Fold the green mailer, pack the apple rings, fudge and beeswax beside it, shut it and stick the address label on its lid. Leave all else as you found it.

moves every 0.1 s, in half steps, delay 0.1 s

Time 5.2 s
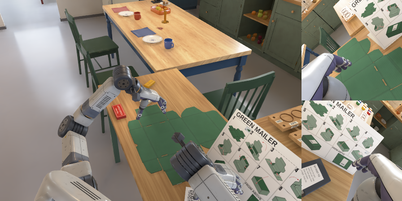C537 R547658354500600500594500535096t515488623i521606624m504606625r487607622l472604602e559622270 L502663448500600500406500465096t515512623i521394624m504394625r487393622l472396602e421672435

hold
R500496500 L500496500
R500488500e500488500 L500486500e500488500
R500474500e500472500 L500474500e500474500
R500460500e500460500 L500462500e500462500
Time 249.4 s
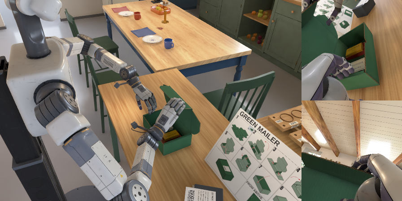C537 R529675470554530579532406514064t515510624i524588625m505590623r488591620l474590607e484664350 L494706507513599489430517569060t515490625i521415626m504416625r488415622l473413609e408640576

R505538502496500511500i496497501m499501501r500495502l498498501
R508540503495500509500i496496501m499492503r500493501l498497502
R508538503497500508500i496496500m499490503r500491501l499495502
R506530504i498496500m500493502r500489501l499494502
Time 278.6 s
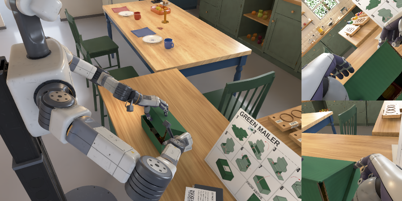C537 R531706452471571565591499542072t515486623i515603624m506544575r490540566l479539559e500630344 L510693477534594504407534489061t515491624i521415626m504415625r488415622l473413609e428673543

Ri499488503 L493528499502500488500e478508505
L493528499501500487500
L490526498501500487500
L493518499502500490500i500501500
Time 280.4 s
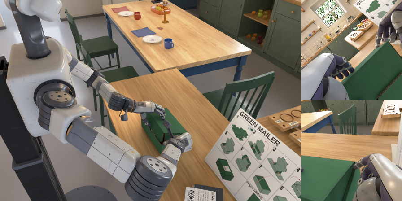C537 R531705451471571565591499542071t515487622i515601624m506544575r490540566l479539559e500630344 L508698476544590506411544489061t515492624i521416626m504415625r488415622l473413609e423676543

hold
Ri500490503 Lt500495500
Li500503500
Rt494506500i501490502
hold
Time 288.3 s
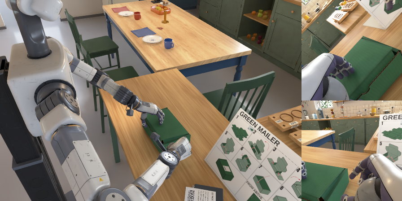C537 R526692430486568572587474541014t515525624i516564624m506544573r490540566l479539559e472634320 L504702474513599502402513488060t515491624i521417625m504415625r488415622l473413609e430674540

R492494471506500489500t500497501i499506501m500500501r500500501l500500501 L497506499500500509500
R491494469506500489500i499504501 L497504497500500509500
R489492470506502489500 L495504498498500512500i500501500m501501500
R488492464507504486500 L495506498499500513500
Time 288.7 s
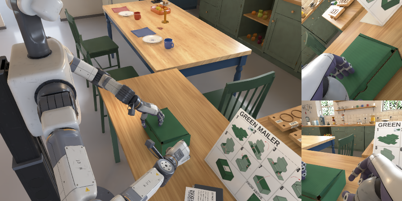C537 R525690424492566574585465540016t515525624i516568625m506544574r490540566l479539560e462638317 L503702474506600501401506488060t515491624i521418625m504415625r488415622l473413609e431674540

R486492454507506482500 L497506497499500513500
R487492445508510479500 L496506495497500514500i500500501
R487494436507516477500 L494508496497500512500
R488496422508528473500 L495510498498500510500i500499500m500502500
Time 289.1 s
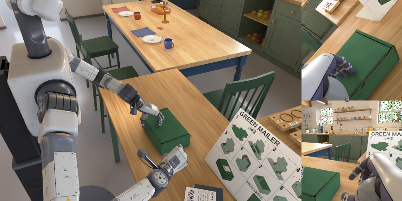C537 R523688415505563578581453533017t515524625i515569625m506544574r490540566l478539560e443646315 L501703473497600499401497488060t515491624i521417626m504415625r488415622l473413609e433673539

R488500413506538469500 L497508499501500506500m500501500
R489506411504546470500 L497506499m499500500
R492508416503548472500
R495510419504548474500e370584611
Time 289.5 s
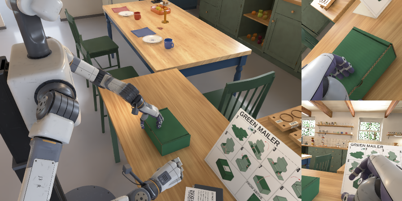C537 R521688397538556573576435510017t515524625i515569625m506544574r490540566l478539560e411661327 L501704473494600499401494488060t515491624i521415625m504416625r488415622l473413609e433673538

R497522429503544477500e402580621
R504550444503538481500e442574617
R509570466503526488500e477562597
R512576488
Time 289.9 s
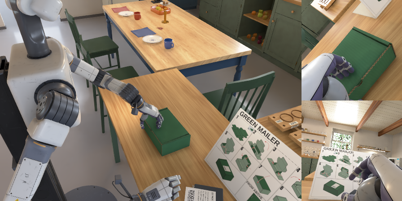C537 R522694383566547559565425488017t515524625i515569625m506544574r490540566l478539560e397676350 L501704473494600499401494488060t515491624i521415625m504416625r488415622l473413609e433673538

R509560500 Li501502501
R505532502500500500500 Lm500499501
R501510502 Li501502501
Li501502500
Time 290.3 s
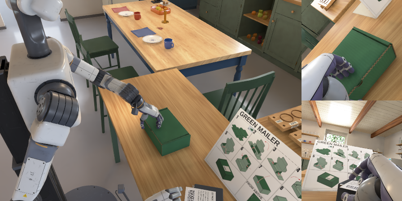C537 R524704382568545558563424486017t515524625i515569625m506544574r490540566l478539560e399680354 L501704473494600499401494488060t515491624i521415626m504416625r488415622l473413609e433673538

L500506500
R502500499t500505500i500495500 L500504500t500506500i501496500m500494500r500495500l500495499
R513508499t500509498i500493498m500500499r500500499l500500499 L498490501t500517500i500482500m501480500r500485500l499486495
R525518498t500504500i500496500m500499500l501500500 L500472504499502503500t500521498i500475497m501476498r500483500l499484493
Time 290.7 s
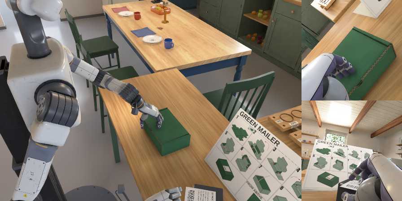C537 R524705382568545558563424486011t515528624i515565625m506544574r490540566l478539560e400680354 L500704473494600500401494488074t515497625i522410627m504409626r488409622l472407608e433673538

R531520495t500509498i501491498m500500499l501500499 L506462513499508503500i500483497m500480498
R528514494t500499501i500501501m500500501l501500500 L511466526500514504500i500494498m500494499r500491499
R526508495 L511474535500518504500i500501500m500500501
R524504496 L509480540500520504500m500503501
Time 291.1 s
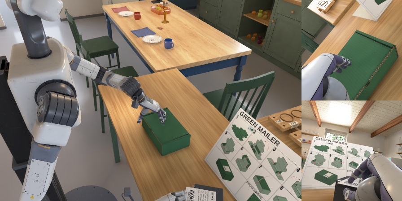C537 R530708381568545558563424486007t515531624i516563625m506543574r490540566l479539559e406683354 L502697477491600500400491496096t515512623i522394624m504392625r488394621l472397603e435669542

R524502496 L510484544500522504500r500499500
R524502494 L512484543500524504500
R515502495 L512484543500524504500
L512484543502522504500
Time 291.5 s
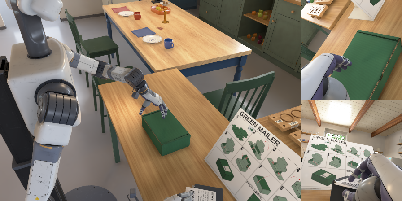C537 R535708380568545558563424486009t515530625i516564625m506544575r490540566l479539559e410684353 L504694486488599502402488512096t515512623i522395624m504393625r488393621l472397603e433664550

L509484542502522504500
L511484541500522504500
L511486541501522506500
L510486539501520506500e500470524
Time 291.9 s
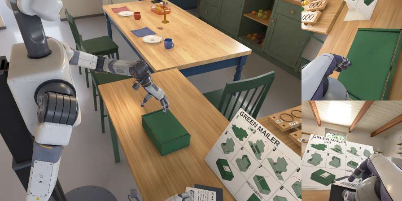C537 R535708380568545558563424486009t515530625i516564625m506544575r490540566l479539559e410684353 L506690495485599505405484528096t515513623i522394624m504393625r488393621l472397603e432659555

L507490525500514504500
L502496510
hold
L500500500
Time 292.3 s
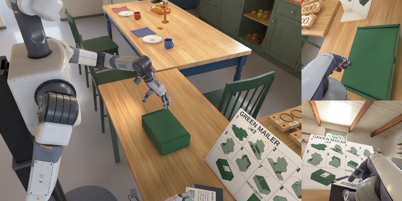C537 R535708380568545558563424486009t515530625i516564625m506544575r490540566l479539559e410684353 L507689498483598505407483534096t515513623i522394624m504393625r488393621l472397603e432656557

hold
Rt500505500i500495500
hold
Rt499506500i500495500
Rt500505500i501494500
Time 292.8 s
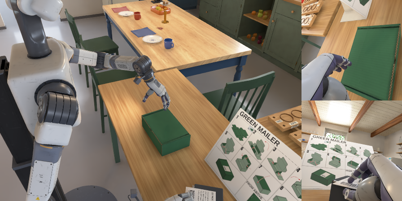C537 R535708380568545558563424486002t515535625i516559626m506543575r490540566l479539559e410684353 L507689498483598505407483534096t515513623i522394624m504393625r488393621l472397603e432656557

Rt500505500i501495500
Rt500505500i501494500
Rt500506500i500499500
Rt500505498i500494498m500500499
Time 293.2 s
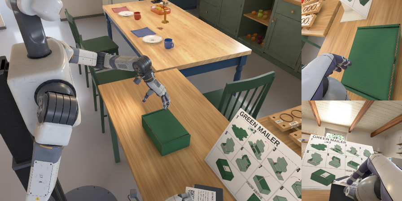C537 R534708380568545558563424486000t515538625i516556627m506543575r490540566l479539559e410684353 L507689498484598506407483534096t515513623i522394624m504393625r488393621l472397603e432656557

Rt501512495i502486494m500500497r500500498l500500498
Rt502518492i504478491r500500497
Rt502520491i505477489m500500497l500500497
R500504500t501518492i504478490m500500497r500500497
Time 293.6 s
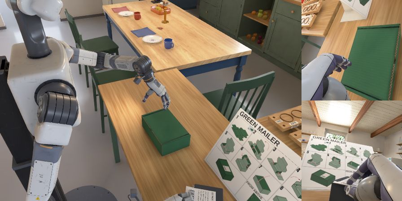C537 R535708380568545558563423486000t516541624i516554626m506544572r490540563l479539557e410684353 L507689498483598505407483534096t515513623i522394624m504393625r488393621l472397603e432656557

Rm500500497r500500497l501501498
Rm500500497l501501498
Rm500500497r500500497l500501498
Rm500500497l500500498
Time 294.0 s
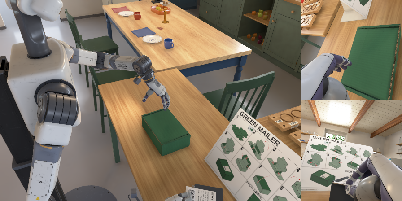C537 R535708380568545558563423485000t516542623i517554626m506544568r490540560l479540554e410684353 L507689498483598505407483534096t515513623i522394624m504393625r488393621l472397603e432656557

Rm500500497r500501497l500500498
R498496501
R496486502m500500497l500501498
R492476501t502516493m500501498r499501499
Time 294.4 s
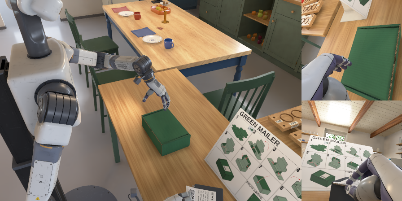C537 R535707380568545557563424485000t515542623i517553625m506544565r491541557l479540552e410683352 L507689498483598505407483534096t515513623i522394624m504393625r488393621l472397603e432656557

R488470503
R484464503t502510496i501486494m500501499r499501499l500501499
R484460503t502504499i501492497r500501499
R480456504
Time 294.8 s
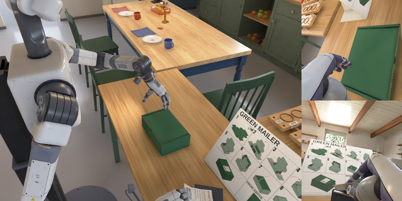C537 R532700381568545558563424486000t514542623i517552625m506545563r490542556l478542551e406680349 L507689498483598505407483534096t515513623i522394624m504393625r488393621l472397603e432656557

R476448506r500501499
R476434506t502506498
R480424504
R488422503
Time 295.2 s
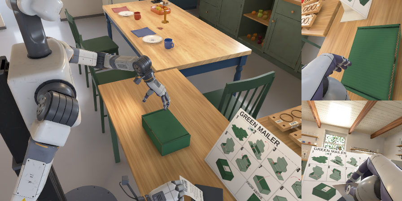C537 R527687382568546557563424486000t515542623i518552625m506545563r490543556l478542551e401674344 L507689498483598505407483534096t515513623i522394624m504393625r488393621l472397603e432656557

R492432501
R496458502
R498482501
hold
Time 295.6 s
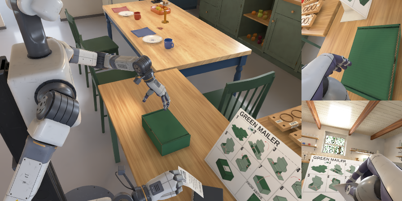C537 R526677382568546558563424486000t515542623i518552625m506545563r490543556l478542551e400670340 L507689498483598505407483534096t515513623i522394624m504393625r488393621l472397603e432656557

hold
hold
hold
hold
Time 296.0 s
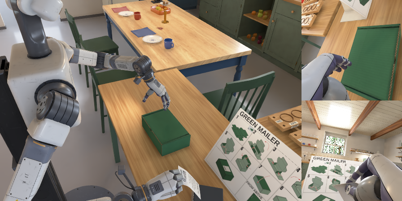C537 R526677382568545558563424486000t515542623i518552625m506545563r490543556l478542551e400670340 L507689498483598505407483534096t515513623i522394624m504393625r488393621l472397603e432656557

Rt503506498i500492497
hold
hold
hold
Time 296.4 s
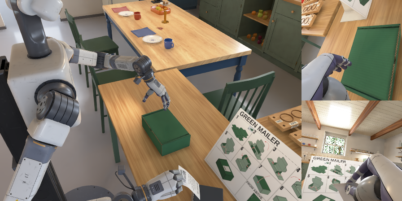C537 R526677382568545558563424486000t515542623i517552625m506545563r490543556l478542551e400670340 L507689498483598505407483534096t515513623i522394624m504393625r488393621l472397603e432656557

hold
hold
hold
hold
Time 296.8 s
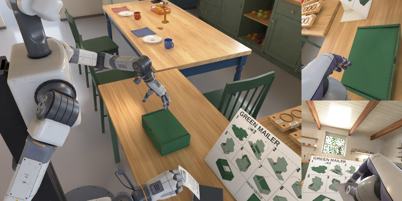C537 R526677382568545558563424486000t515542623i517552625m506545563r490543556l478542551e400670340 L507689498483598505407483534096t515513623i522394624m504393625r488393621l472397603e432656557

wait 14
R498500531500490500500
R497500563500482500500
R496500587500474500500
R496500596500472500500
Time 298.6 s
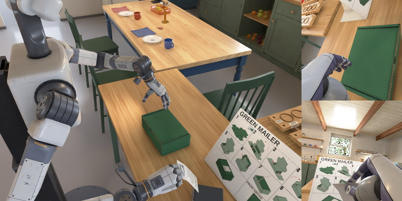C537 R526677393561545565564424492000t515542623i517552625m506545563r490543556l478542551e404670337 L507689498483598506407483534096t515513623i522394624m504393625r488393621l472397603e432656557

R496500600500470500500
R495500603500470500500t504508497i502490496
R496500602500470500500t504511496i502488495
R496500600500470500500t504513496i502486494
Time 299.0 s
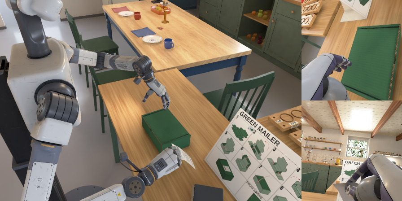C537 R524677415547545576564423506000t515542623i517552625m506545563r490543556l478542551e418671334 L507689498483598506407483534096t515513623i522394624m504393625r488393621l472397603e432656557

R496500600498470501500t504514495i503484493
R496500600498470501500t504516494i503482492e590508502
R495500603500472500500t505517493i504481491e591512513
R495502603500474500500t504517493e588514523
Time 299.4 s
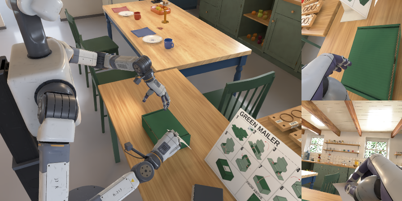C537 R523677436530545584561424519000t516542624i518552625m506545563r490543556l478542551e436673334 L507689498483598506407483534096t515513623i522394624m504393625r488393621l472397603e432656557

R493502604500480500500e582518532
R490504602500486500500
R486506604500492500500
R486508602500496500500
